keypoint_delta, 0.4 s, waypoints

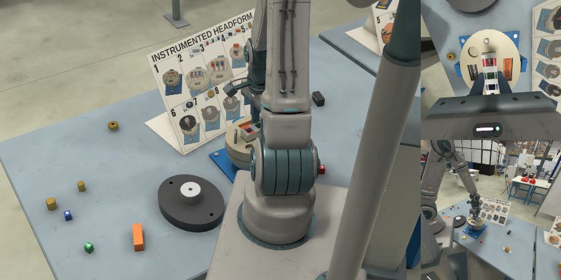R 133 919 1095, 4 100 2, -52 0 85, 30. Base. Camera 1079, 0 66 75, 100 -1 0

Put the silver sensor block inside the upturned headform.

R500505499492500508503500491 B500500500
